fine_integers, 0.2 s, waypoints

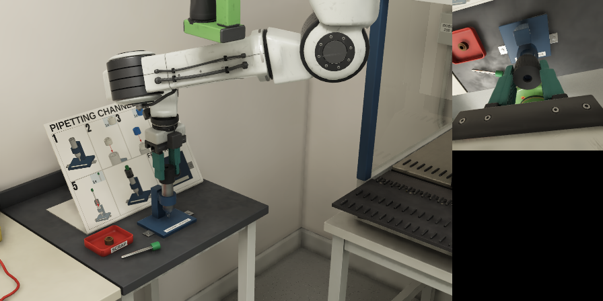R 840 3 155, 0 0 -100, 8 -100 0, 39. Base. Camera -357 832 840, 70 -60 -40, -65 -76 0
84028,348,15478,-31387,-1247,49,3861,0,0,0

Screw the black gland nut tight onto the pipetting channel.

84007,351,15439,-31396,-883,79,2861,1,1,0
